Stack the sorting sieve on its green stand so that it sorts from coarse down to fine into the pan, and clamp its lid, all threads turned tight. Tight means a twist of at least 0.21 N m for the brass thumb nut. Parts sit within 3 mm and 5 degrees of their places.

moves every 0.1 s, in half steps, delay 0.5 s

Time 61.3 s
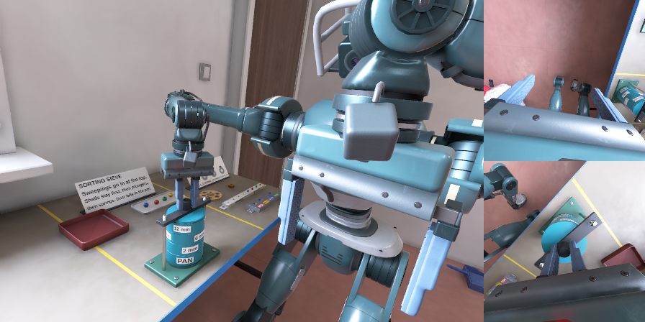C517 R474573388501600499411500454021e451521460 L527540302499600500426499567110e601499293

hold
hold
R500494502
R500478502500500500500
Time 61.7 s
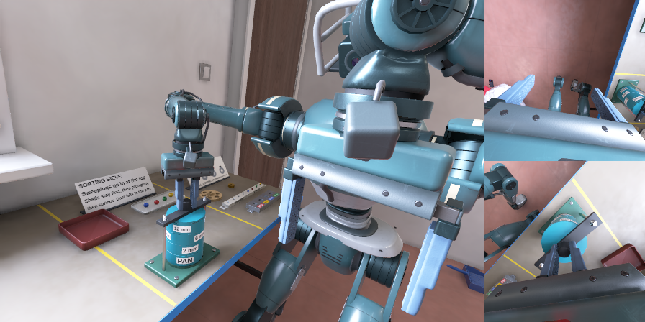C517 R474573388501600499411500454021e451521460 L527540302499600500426499567110e601498293

R497460506
R493456511
R490470519
R490484519
R493494513
hold
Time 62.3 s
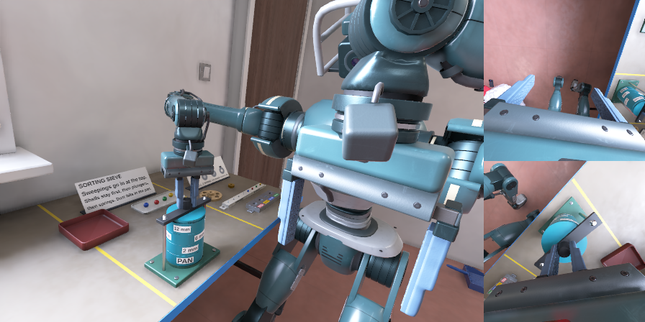C517 R474571388501600500411500454021e451521460 L527540302499600500426499567110e601499293

hold
hold
R505500489498500500500
R510500479494500501500e497492488
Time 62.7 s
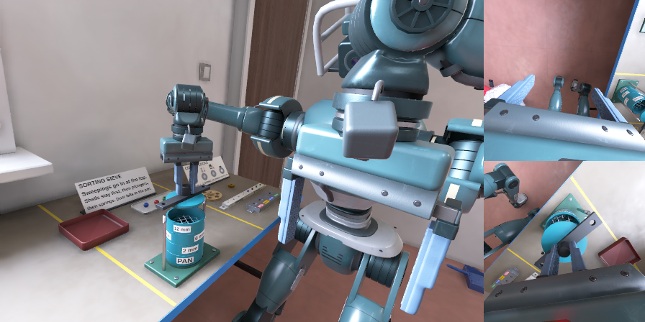C517 R472565391501600499411500454021e453519464 L527540303499600500426499567110e601498293

R510506481e497492490
R507514489
R504520496498500500500
R500524500
R500524500
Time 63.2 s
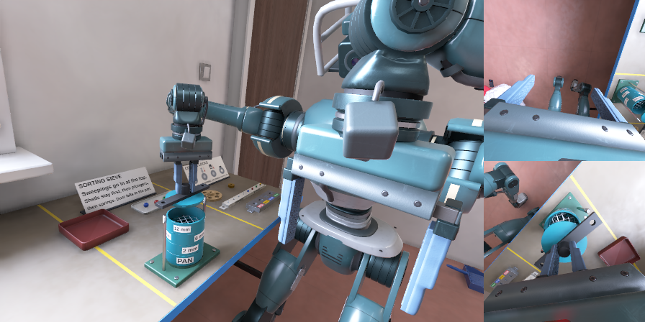C517 R473564390501600498411500454021e452519463 L527540303499600500426499567110e601498293

R500522500
R500522500
R500520500
R498512500
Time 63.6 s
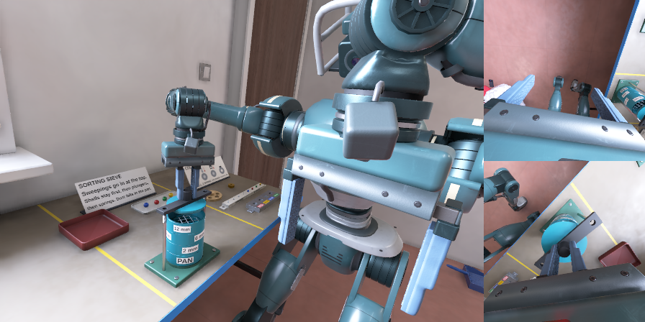C517 R474567388500600497411499454021e452519462 L527540302499600500426499567110e601498293

hold
hold
R500502500500500500525
R498498500
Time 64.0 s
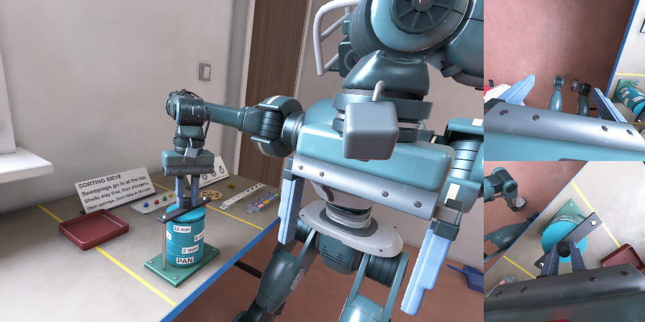C517 R474572388500600496411499454021e452521462 L527540302499600500426499567110e601498293

R494488503
R489476509
R468476525
R448480544
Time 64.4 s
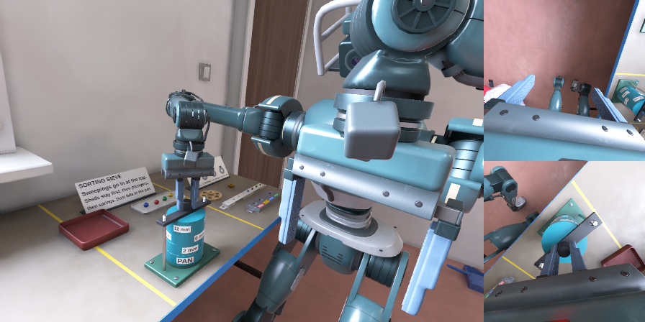C517 R474573388500600497411499454021e452521462 L527540302499600500426499567110e601498293

R430488558502494502500
R420496565507488505500
R419502569509486505500
R417506571509488505503
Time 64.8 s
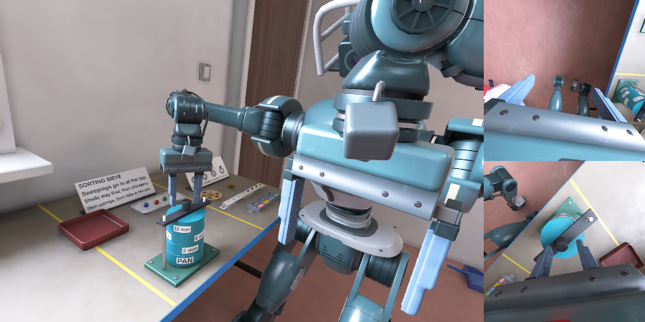C517 R472570389500600496411499454046e452521463 L527540302499600500426499567110e601498293

R417508569507488505500
R418508567507490505504
R417510569507490505500
R417510569507490505500
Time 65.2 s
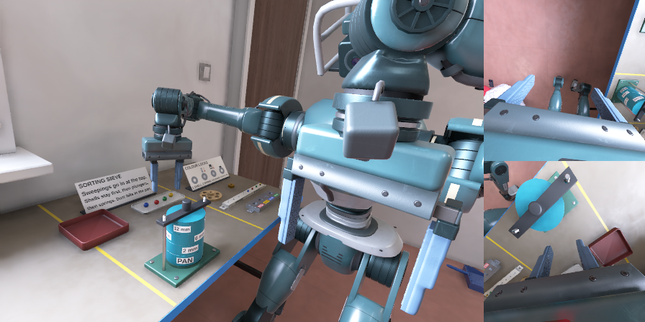C517 R456568402498600499414498449046e457523476 L527540302499600500426499567110e601498293

R417508569507490505500
R418508567507490505500
R418508567507492505503
R416508567505492506500
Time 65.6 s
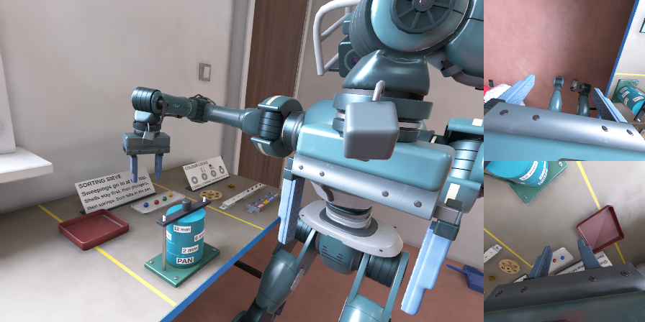C517 R437570417495600504419498442050e463525486 L527540302499600500426499567110e601498293

R416510567505490506500
R418510567507490505500
R418512565507488505500
R416514565507486505500
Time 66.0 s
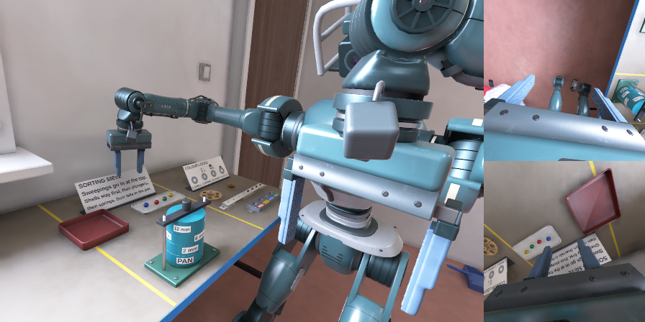C517 R417572434491599509424499435053e466526490 L527540302499600500426499567110e601498293

R418522565509486507503
R422532560509486507500
R427548556505492506500e478498466 Le500502500
R436562547
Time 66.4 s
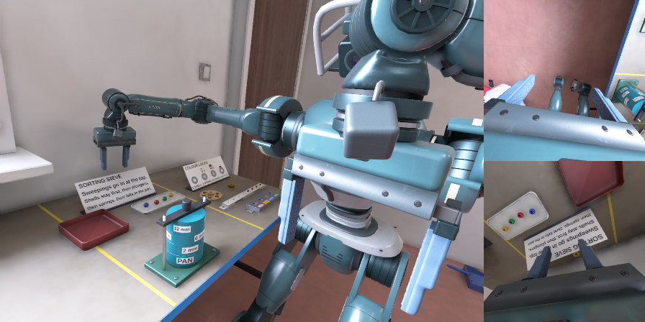C517 R400574447488599511428499430053e466526490 L527540303499600500426499567110e601498293

R455568533
R474574517
R486558505
R496538500
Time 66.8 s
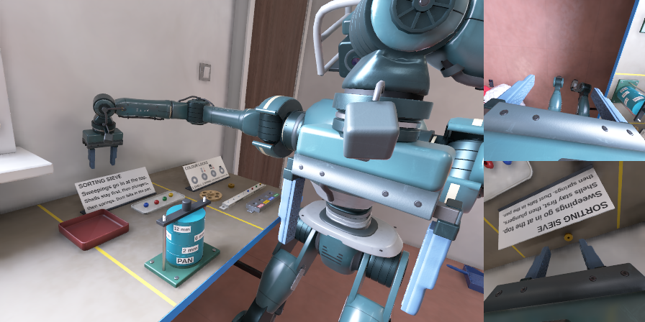C517 R383580462483597515435501424056e462527485 L527540303499600500426499567110e601498293

R500518498
R500506498
hold
hold
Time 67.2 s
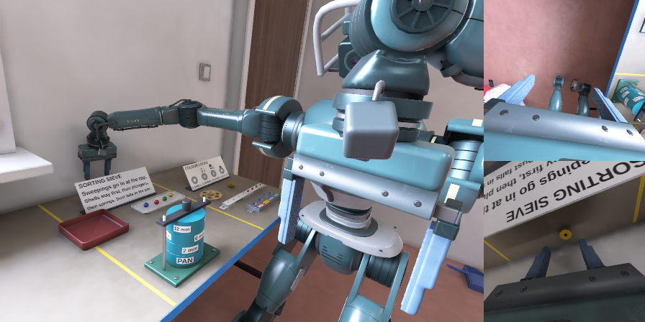C517 R374596468482597515435500424056e457529475 L527540302499600500426499567110e601499293

R498510500
R496522500500500500495
R492532499
R492538501500500500497
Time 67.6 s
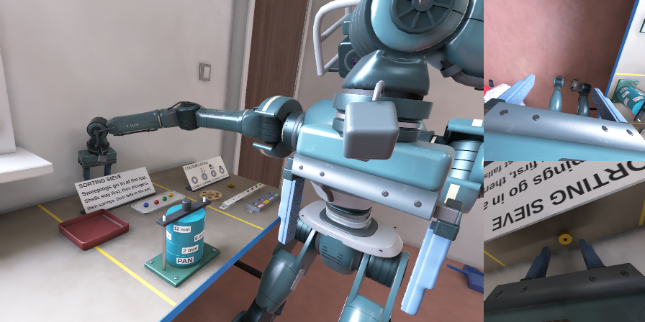C517 R374599468482597515435500424056e456530475 L527540302499600500426499567110e601499293

R494534503
R494524505
R496512502
hold
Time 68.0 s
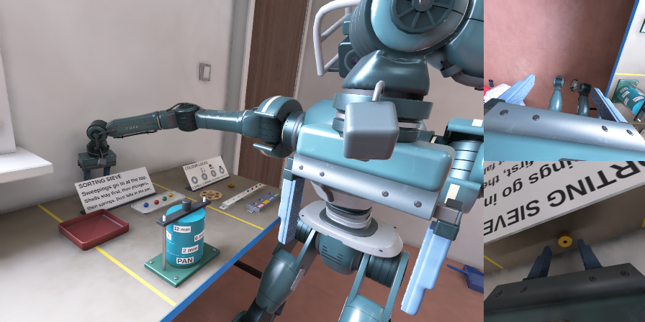C517 R373603468482597515435500424051e455532472 L527540303499600500426499567110e601499293

hold
R500500500502500502474
hold
R500500500500500500500
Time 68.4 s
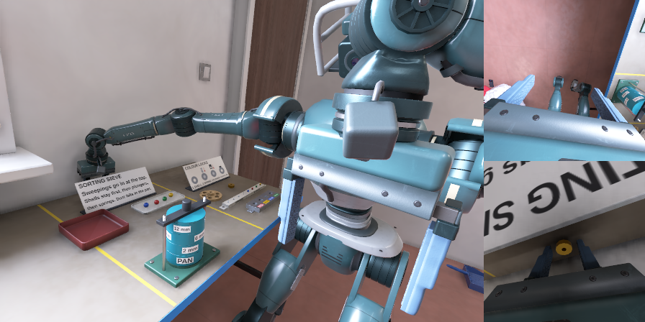C517 R372609469482597515435500424048e454535468 L527540303499600500426499567110e601499293

hold
hold
hold
hold
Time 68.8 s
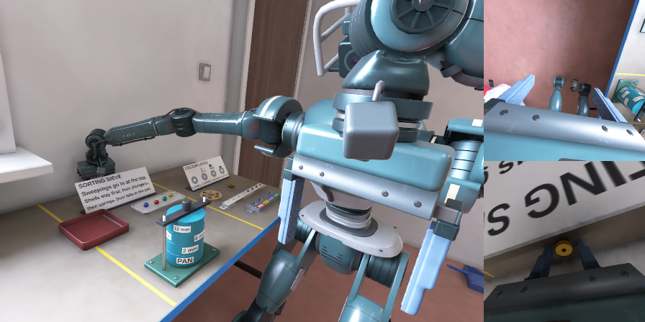C517 R372609469481597516435500424043e454535469 L527540303499600500426499567110e601499293

R500500500500500500504
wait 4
R500486500
R500468500500498500500
R500444500500492500500
R502426496500486500500
R509414487500478500500
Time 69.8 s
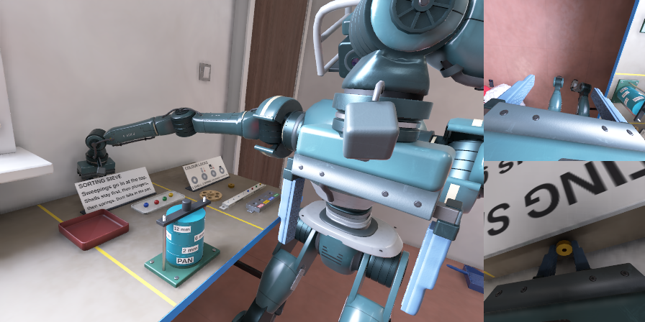C517 R372609469481597516435500424029e454535469 L527540303499600500426499567110e601499293

R520412476500470498500
R536430458500470498500
R549456445500474500500
R547474447500472500500
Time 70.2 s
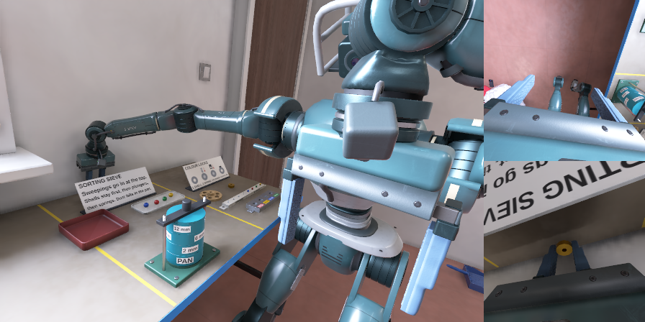C517 R372600469481597515439500421029e455532472 L527540302499600500426499567110e601499293

R541482452498466498500
R543486449498462498500
R549488445500462498500
R556486436500464498500
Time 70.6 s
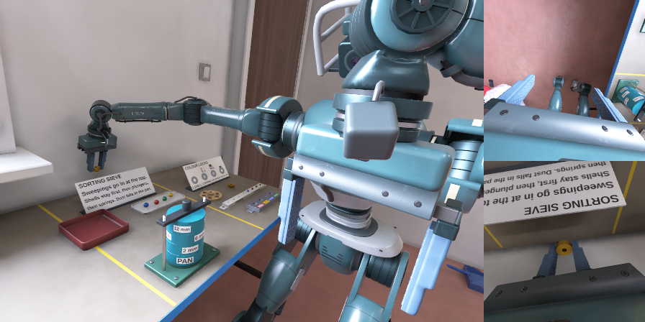C517 R378583462478597511457500410029e460527481 L527540303499600500426499567110e601499293

R563488429500464500500
R569488425500462500500
R570486422500462498500
R570486420498464498500
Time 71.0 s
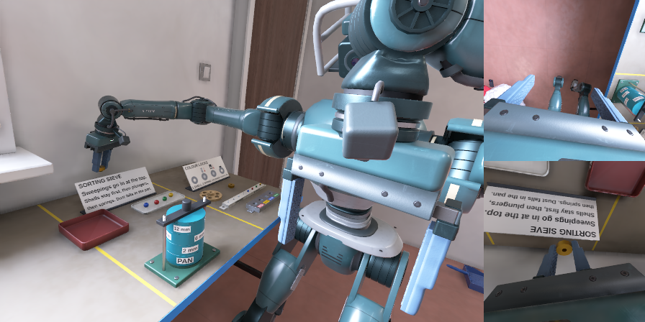C517 R388579451476597504482500402029e465527489 L527540303499600500426499567110e601499293

R570488420498464498500
R572488422500462498500
R572486420500462500500
R570486420500464500500
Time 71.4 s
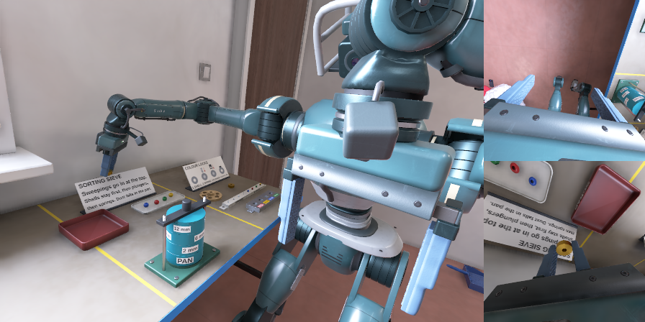C517 R403576435475597498510501401029e467527492 L527540303499600500426499567110e601499293

R570486422500464498500e479488470 Le498500500
R572488420500462498500
R570486420498464500500
R574488422500464498500
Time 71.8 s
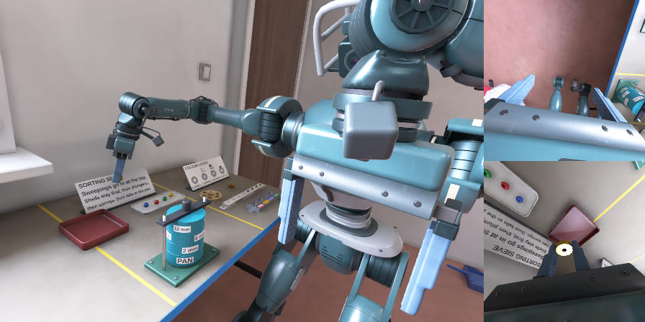C517 R419573418477597491538500408029e466526490 L527540303499600500426499567110e601499293

R572486422500462498500
R572486422498462500500
R572486422498464500500
R567486429500466500500e479478430
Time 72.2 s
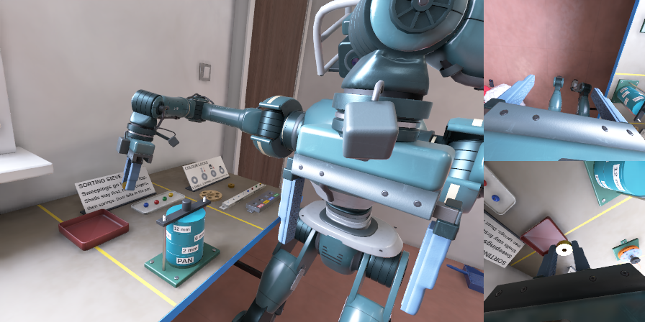C517 R435570400481597485563501422029e461524483 L527540303499600500426499567110e601499293

R556490440500470498500
R542492455498478498500
R527494471500488500500
R513496487500494500500
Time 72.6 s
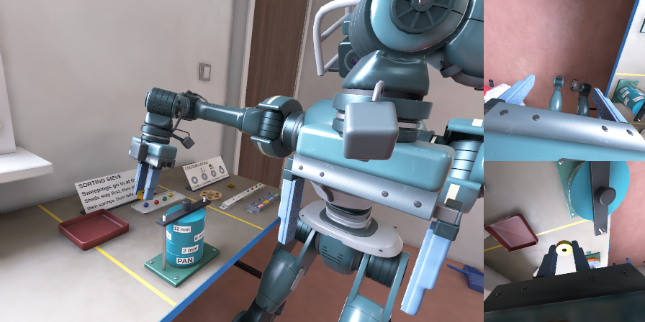C517 R453566381486597480584500446029e453521467 L527540303499600500426499567110e601499293

hold
hold
R500500500
hold
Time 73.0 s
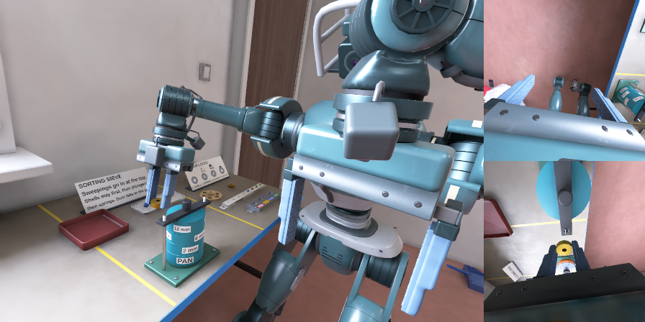C517 R463565371490597478592500460029e451518458 L527540302499600500426499567110e601499293

R500500502500494500500
R500500504500488500500
R503500506500482500500
R505500506500474500500
R505500508500468500500
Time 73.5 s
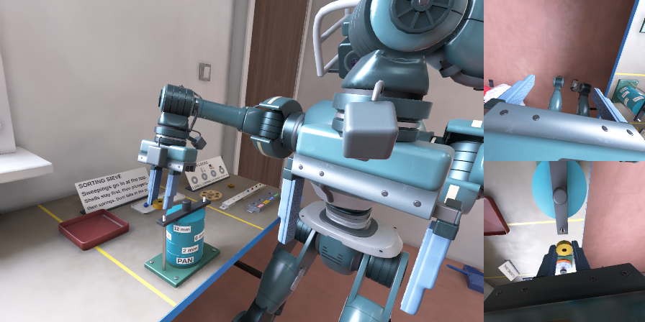C517 R464564370491597478592500462029e451518456 L527540303499600500426499567110e601499293

R505500510500466500500
R507500507500470500500
R505500506500478500500
R502508504500488500500
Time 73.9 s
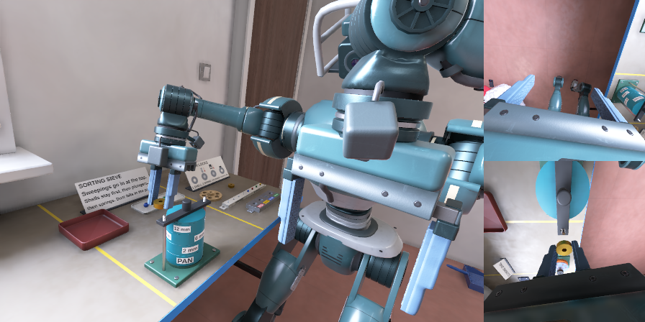C517 R464564371493597477596500472029e451519458 L527540302499600500426499567110e601499293

R500520502
R500526500
R500526500
R500524500
